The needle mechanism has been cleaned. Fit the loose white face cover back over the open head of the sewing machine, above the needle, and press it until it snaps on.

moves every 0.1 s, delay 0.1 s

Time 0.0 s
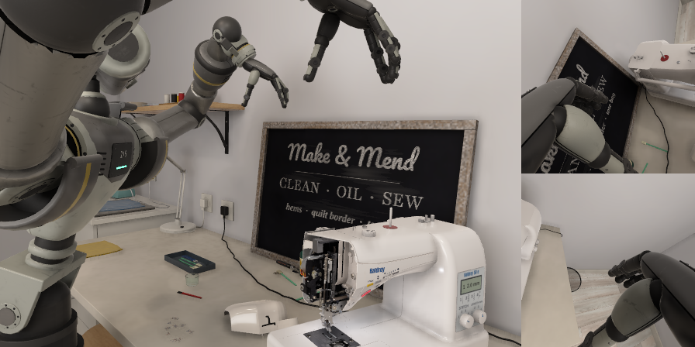C507 R528484378500600500600500496080t513490603i518589604m503590605r489590602l476588586e468478318 L503485496500600500400500504081t513510603i518411604m503410605r489410602l476412586e447490551

hold
R498495500 L498496500
R495485500500500499500e502499504 L496487500500500499500e507498498
R494476501500500498500e501495507 L495477500500500498500e511494496
R496473501e499489510 L496474500e510489493
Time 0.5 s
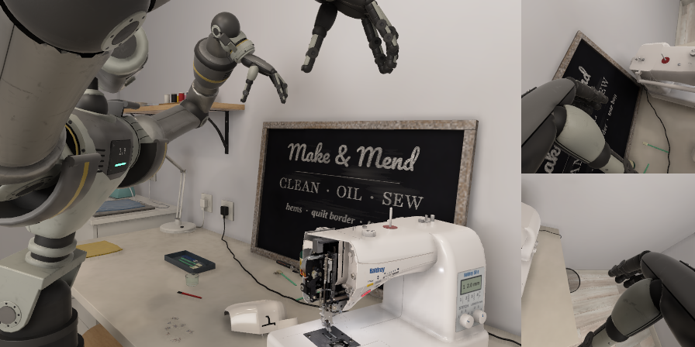C507 R527478378502600500600498496080t513490603i518589604m503590605r489590602l476588586e468477320 L501480496502600500400502504081t513510603i518411604m503410605r489410602l476412586e449489550

R499475500e497485510 L498475500e509487492
R504482499e497486509 L503481500e509489492
R507489499500500501500e498490507 L506487500500500501500e510494491
R506495500500500501500e497492505 L506493500500500502500e506496493
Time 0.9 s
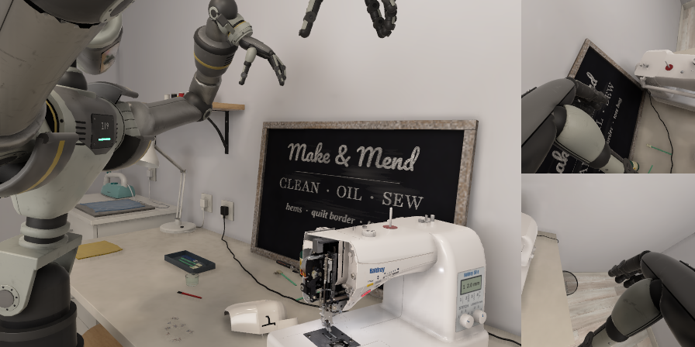C507 R527469378501600500600499496080t513490603i518589604m503590605r489590602l476588586e467471324 L502470496501600500400501504081t513510603i518411604m503410605r489410602l476412586e453484546

R503500500500500501500e499497503 L504499500e505500495
R501503500 L501502500e503502498
Le503503499
hold
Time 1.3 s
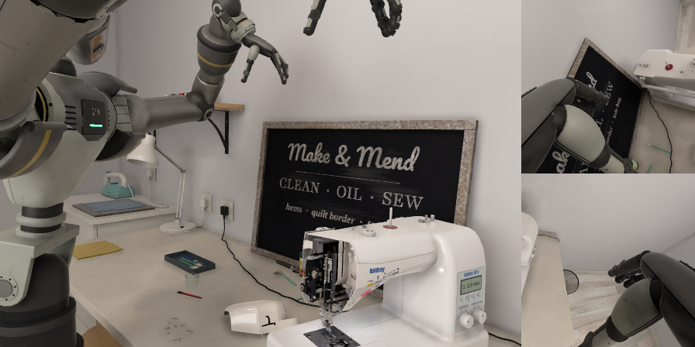C507 R529470378500600500600500496080t513490603i518589604m503590605r489590602l476588586e467471325 L503471496499600500400499504081t513510603i518411604m503410605r489410602l476412586e454485545

hold
L497498500t500501500i500499500
Lt500505498i500494497m500497498r500499499
R502501500 Lt498512493i500487493m500490494r500493497l500497498
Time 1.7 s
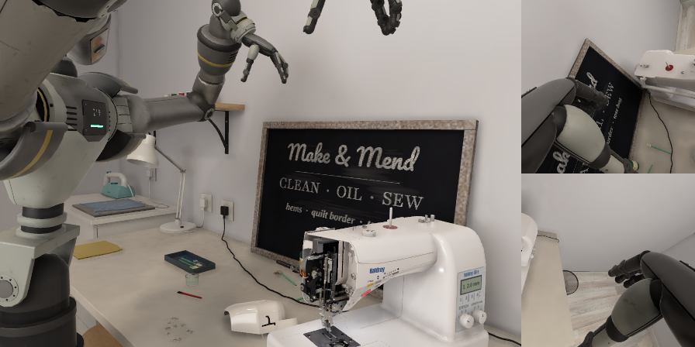C507 R528469378500600500600500496080t513490603i518589604m503590605r489590602l476588586e467470325 L502470496500600500400500504081t513511603i518410604m503410605r489410602l476412586e455485545

Lt499517490i500482489m500486492r500486492l499491493
Lt499516488i500483488m500485490r500484489l499488490
Lt501510491i500488490m500491493l498487488
Li500492493m500492494r500494495
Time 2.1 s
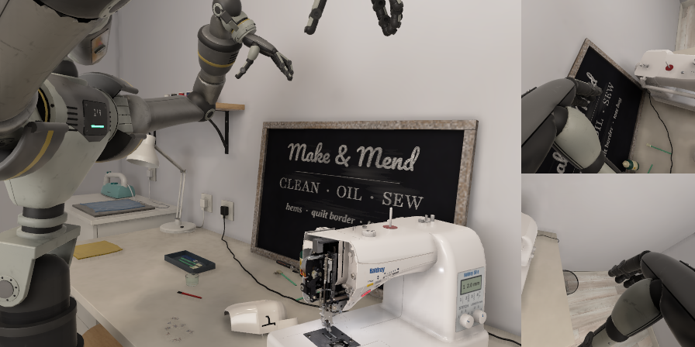C507 R528469378500600500600500496080t513490603i518589604m503590605r489590602l476588586e467470325 L502470496500600500400500504081t512530591i518393595m503394595r489394592l476402578e455485545

Li500498496m500495496r500495496
Li500498497l499497496
L499504500500501500500l499497496
L498514500500503499500i500499499e486503508
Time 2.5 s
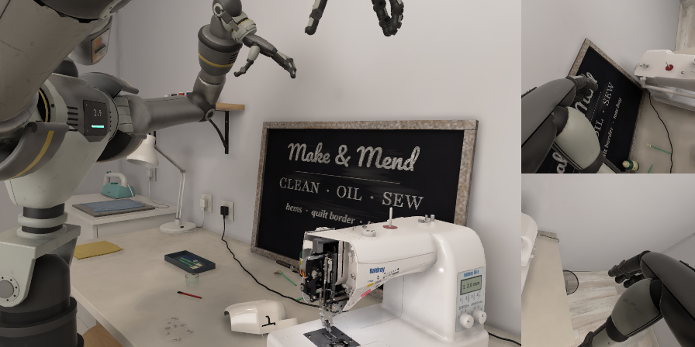C507 R528469378500600500600500496080t513490603i518589604m503590605r489590602l476588586e467470325 L502471496500600500400500505081t513531589i518390590m503389591r489390588l474397572e454485545

L497527500499505499500e475510515
L495537500499508499500l500499498e468515518
L495546499498511498500
L495551498498513497500
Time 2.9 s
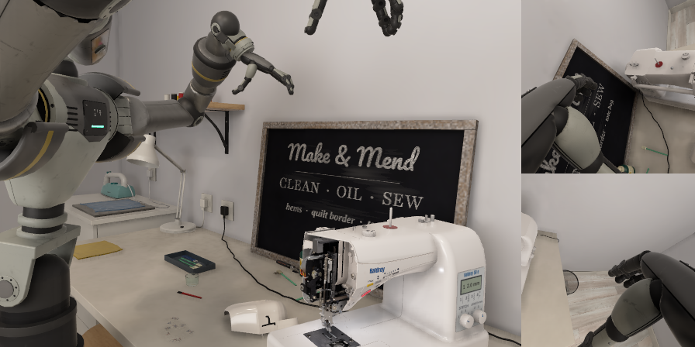C507 R528469378500600500600500496080t513490603i518589604m503590605r489590602l476588586e467470325 L501487496502600498401502516081t513531589i518390590m503389591r489389588l475396571e441491552

L494553498498514497500
L494554498497516497500
L495554497497517497500
L496554497497518496500
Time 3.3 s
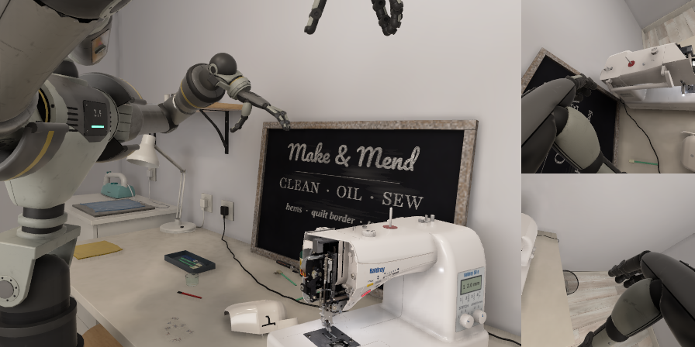C507 R528469378500600500600500496080t513490603i518589604m503590605r489590602l476588586e467470325 L499510494505600494408507539081t513531589i518390590m503389591r489389588l475396572e421494557

L497555496497518496500
L497555496497518496500
L497554496496518496500
L498554496496518496500
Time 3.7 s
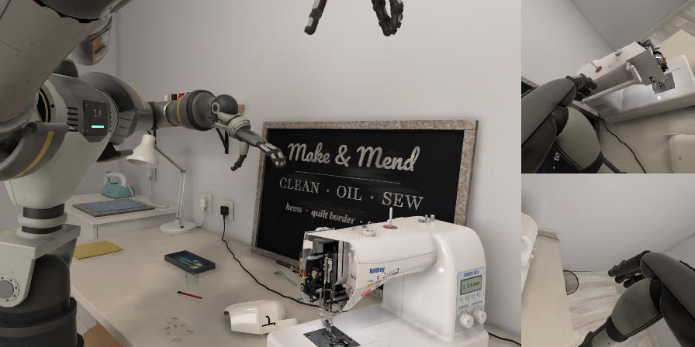C507 R528469378500600500600500496080t513490603i518589604m503590605r489590602l476588586e467470325 L497534492508599487423514562081t512531589i518390590m503389591r489389588l475396572e412492558

L498554495497518496500
L499554494498518496500
L499554493498518497500
L500555493498517497500
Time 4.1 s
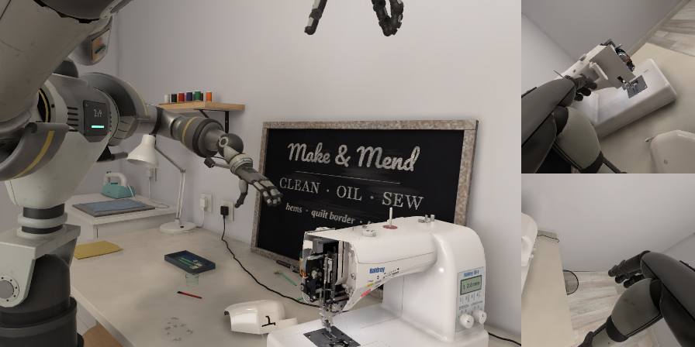C507 R528469378500600500600500496080t513490603i518589604m503590605r489590602l476588586e467470325 L496558490509598481443521579081t512531589i518390590m503389591r489389588l475396572e418497558

L500555492498516496500
L501554491498514496500
L502550491499512497500
L502544491499510498500
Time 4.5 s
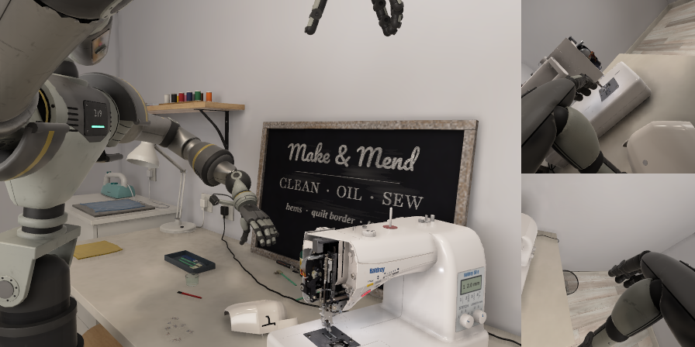C507 R528469378500600500600500496080t513490603i518589604m503590605r489590602l476588586e467470325 L497581486509597476462526589081t512531589i518390590m503389591r489389588l475396572e429508555

L502535492499507498500
L502526494500504499500e514514493
L501516496
hold
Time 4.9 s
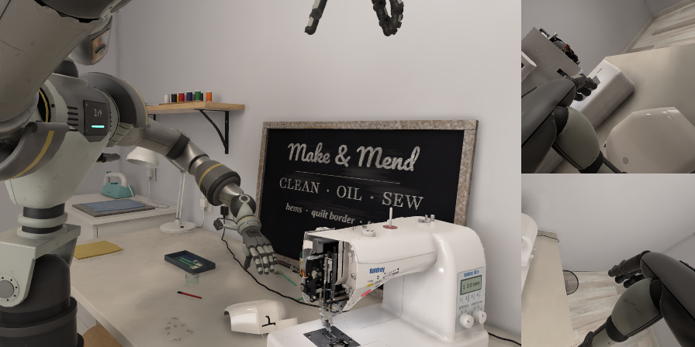C507 R528469378500600500600500496080t513490603i518589604m503590605r489590602l476588586e467470325 L498593483508596474469527591081t512531589i518390590m503389591r489389588l475396572e435515552

L499502500
L500500500
hold
L501504498
L502515496
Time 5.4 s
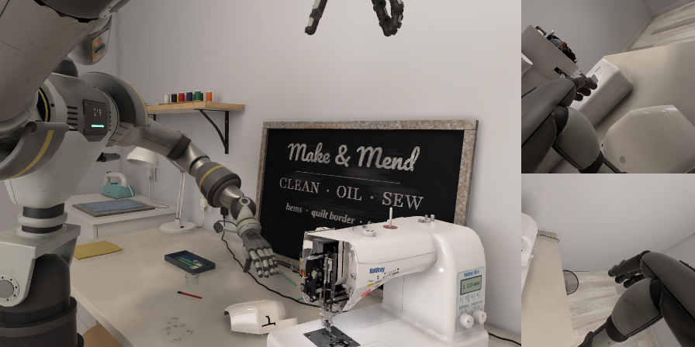C507 R528469378500600500600500496080t513490603i518589604m503590605r489590602l476588586e467470325 L498594483509596475468527591081t512531589i518390590m503389591r489389588l475396572e435516552

L503525493
L503530492
L503529492
L502525493
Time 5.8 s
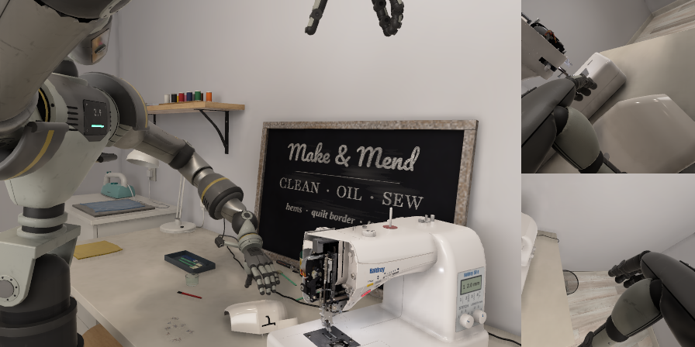C507 R528469378500600500600500496080t513490603i518589604m503590605r489590602l476588586e467470325 L499606479508596474469527591081t512531589i518390590m503389591r489389588l475396572e439524548

L502520495
L502515497
L501509498
hold
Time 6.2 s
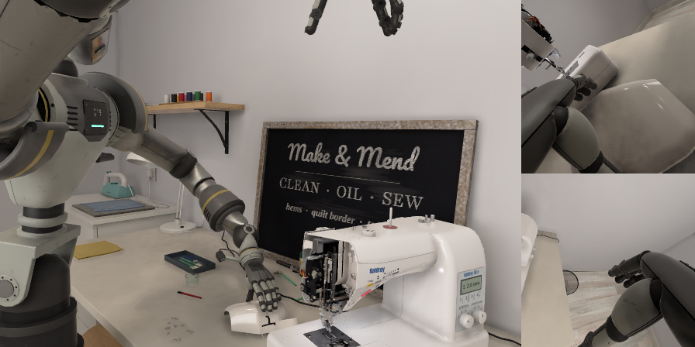C507 R528469378500600500600500496080t513490603i518589604m503590605r489590602l476588586e467470325 L500613478508596474468527591081t512531589i518390590m503389591r489389588l475396572e441529546

hold
Lt500499501i500502501m500502501r500502501l501502503
Lt500496504i500506504m500505504r500505504l501505505
Li500505504l501505505
Lt500496504m500504504r500504504l501504504
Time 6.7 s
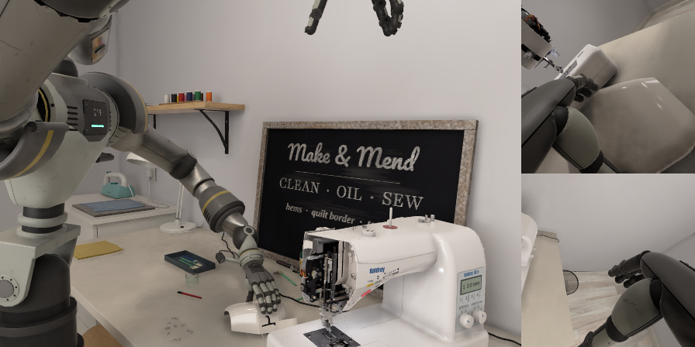C507 R528469378500600500600500496080t513490603i518589604m503590605r489590602l476588586e467470325 L500613478508596475468527591081t512528592i518394593m503393594r489393591l476401576e441529545

Li500503503m500505504r500505504l500503503
Li500504504m500505504r500505504l500503503
Lt500498502i500505504m500505504r500506504l500504504
Lt500497502i500506504m500505503r500505504l500504504
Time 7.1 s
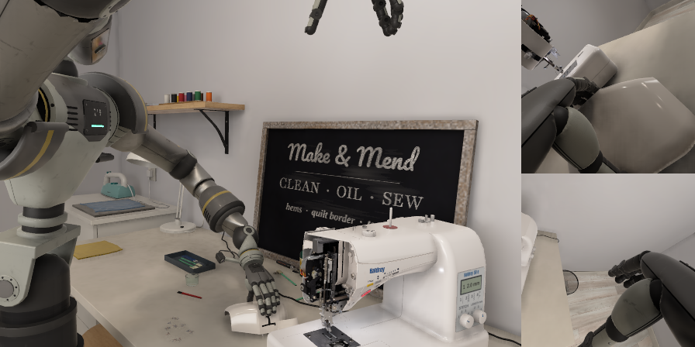C507 R528469378500600500600500496080t513490603i518589604m503590605r489590602l476588586e467470325 L500613478508596475468527591081t512525595i517398597m503398598r489399596l476404580e441529545

Lt500496503i500508505m500506504r500506503l500504503
Lt500496502i500505503m500506503r500506503l500504503
Lt500498501i500503501m500501500r500505503
Lt500494502i500505501m500501499r500501500
L500501500500500500500t500489505i500508503m500503500r500502501
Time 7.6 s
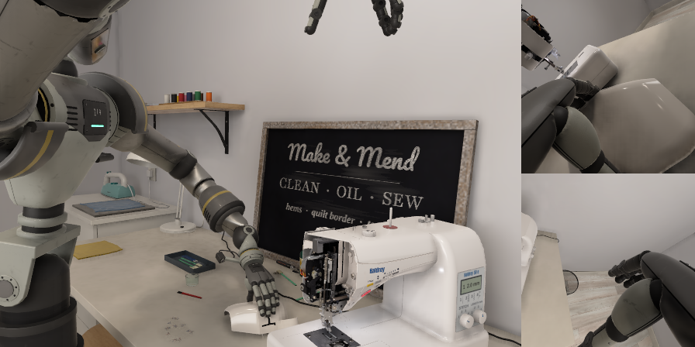C507 R528469378500600500600500496080t513490603i518589604m503590605r489590602l476588586e467470325 L500613477509596474469527591081t513522597i517401599m503402601r489403599l476409584e441529546

Lt500486505i500510504m500505501r500504501
Lt499488504i500511504m500506501r500504501
L500494500r500504501
L500487500t498489504i500511504
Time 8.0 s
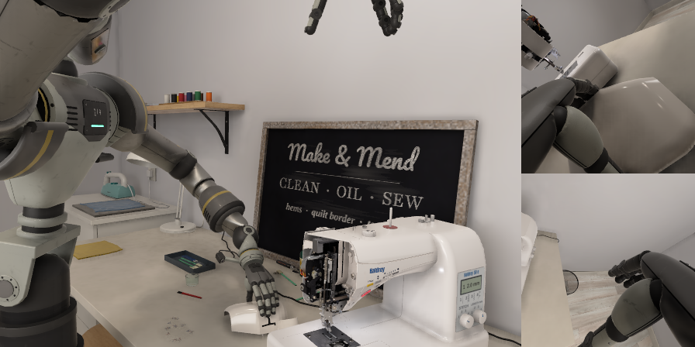C507 R528469378500600500600500496080t513490603i518589604m503590605r489590602l476588586e467470325 L499613477508596474469527591081t514519598i517402599m503402600r489403598l476409584e441529546

L500477500m500506502r501503501e500483507
L500471500e499479508
L501468500e497480508
L500470500e496482507
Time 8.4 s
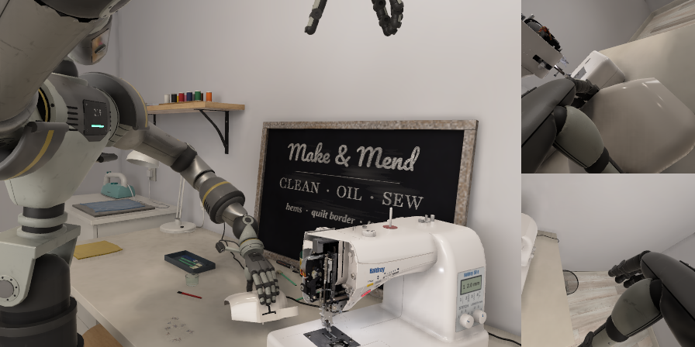C507 R528469378500600500600500496080t513490603i518589604m503590605r489590602l476588586e467470325 L500602478509596474469527591081t513520598i518402599m503402601r490403598l476410584e440521549

L499481500
L500492500
Lt498490503r500503501
hold
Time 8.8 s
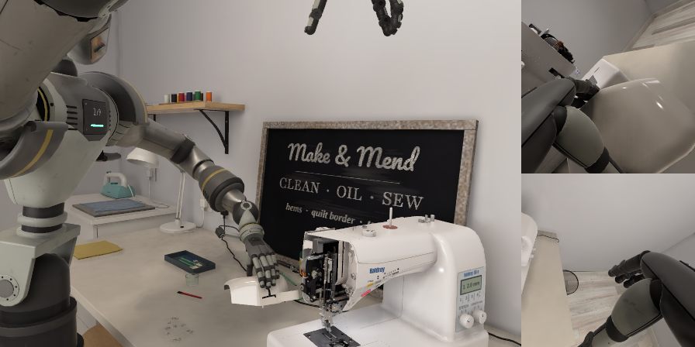C507 R528469378500600500600500496080t513490603i518589604m503590605r489590602l476588586e467470325 L500595478509596474469527591081t513520598i518402599m503402601r490403598l476410584e439518550

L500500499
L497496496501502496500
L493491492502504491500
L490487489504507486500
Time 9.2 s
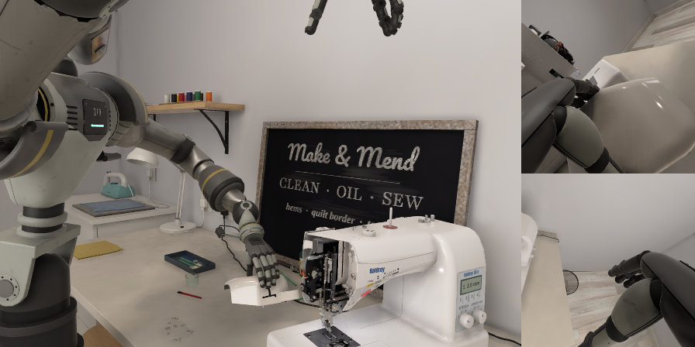C507 R528469378500600500600500496080t513490603i518589604m503590605r489590602l476588586e467470325 L499594476512596475472527592081t513520598i518402599m503402601r490403598l476410584e438517551

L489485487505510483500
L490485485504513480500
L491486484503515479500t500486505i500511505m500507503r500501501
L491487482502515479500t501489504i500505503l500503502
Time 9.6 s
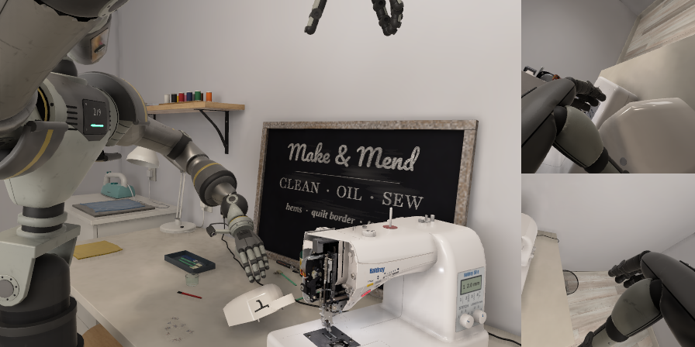C507 R528469378500600500600500496080t513490603i518589604m503590605r489590602l476588586e467470325 L495588471534591477494526596081t511511601i517412602m503407602r490406599l476410584e435515552

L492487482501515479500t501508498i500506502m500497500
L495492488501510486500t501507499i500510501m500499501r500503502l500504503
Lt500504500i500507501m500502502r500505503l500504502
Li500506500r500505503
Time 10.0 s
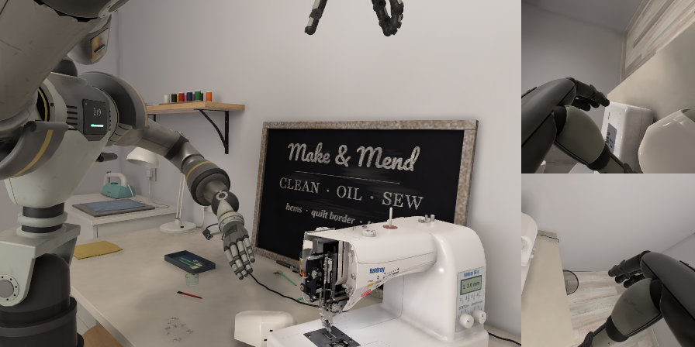C507 R528469378500600500600500496080t513490603i518589604m503590605r489590602l476588586e467470325 L493583464551581472517523596081t513513602i517421605m503407603r490406600l476413587e434516553

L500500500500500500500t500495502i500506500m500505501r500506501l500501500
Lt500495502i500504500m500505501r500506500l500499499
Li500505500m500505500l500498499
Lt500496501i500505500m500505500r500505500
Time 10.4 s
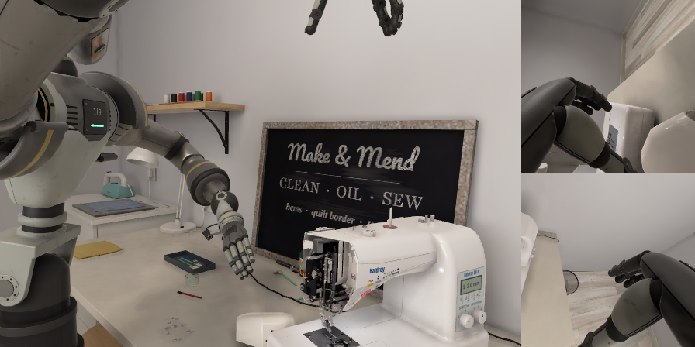C507 R528469378500600500600500496080t513490603i518589604m503590605r489590602l476588586e467470325 L493583464551581472518523596076t513508604i517427605m503413605r490414602l476415587e434516553

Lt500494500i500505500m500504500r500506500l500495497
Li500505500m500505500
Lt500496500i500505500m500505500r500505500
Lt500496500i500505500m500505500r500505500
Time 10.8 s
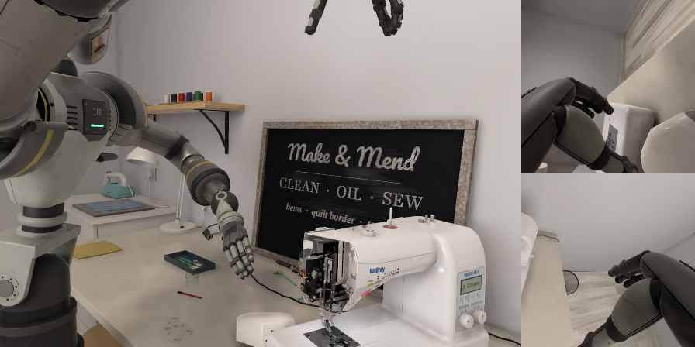C507 R528469378500600500600500496080t513490603i518589604m503590605r489590602l476588586e467470325 L493583464551581472517523596063t513502605i517433605m503419605r490420602l476410584e434516553

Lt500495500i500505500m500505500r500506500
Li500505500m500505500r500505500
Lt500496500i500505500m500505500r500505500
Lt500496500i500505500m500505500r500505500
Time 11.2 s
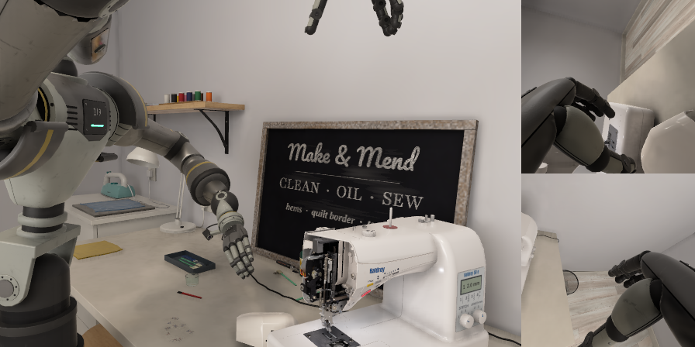C507 R528469378500600500600500496080t513490603i518589604m503590605r489590602l476588586e467470325 L493583464551581472517523596052t513497605i517439605m503425605r490426602l476410584e434516553

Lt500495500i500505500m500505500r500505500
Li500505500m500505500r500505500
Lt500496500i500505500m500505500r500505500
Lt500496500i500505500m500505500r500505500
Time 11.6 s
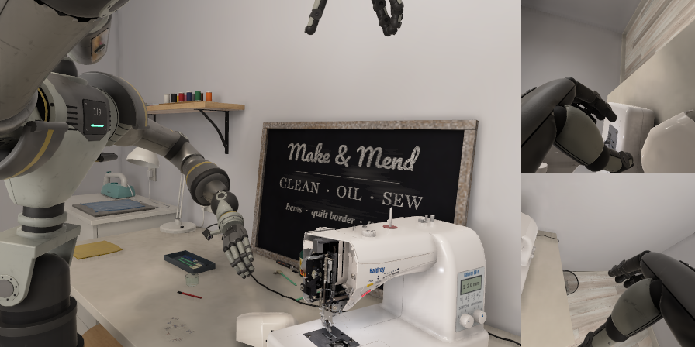C507 R528469378500600500600500496080t513490603i518589604m503590605r489590602l476588586e467470325 L493583464551581472517523596042t513492605i517445605m503431605r490432602l476410584e434516553

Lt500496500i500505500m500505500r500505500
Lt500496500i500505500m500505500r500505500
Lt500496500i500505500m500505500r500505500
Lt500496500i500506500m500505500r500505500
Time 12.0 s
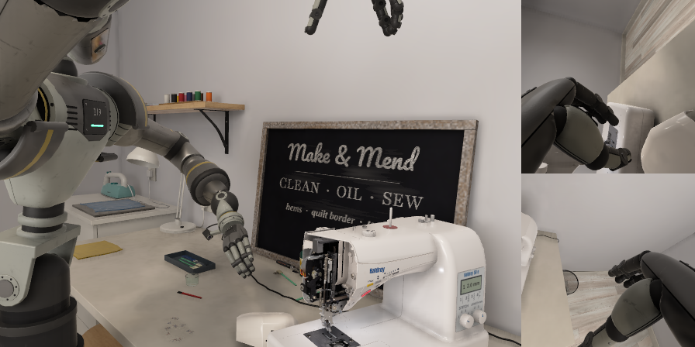C507 R528469378500600500600500496080t513490603i518589604m503590605r489590602l476588586e467470325 L493583464551581472517523596031t513488605i517451605m504437605r490438602l476410584e434516553

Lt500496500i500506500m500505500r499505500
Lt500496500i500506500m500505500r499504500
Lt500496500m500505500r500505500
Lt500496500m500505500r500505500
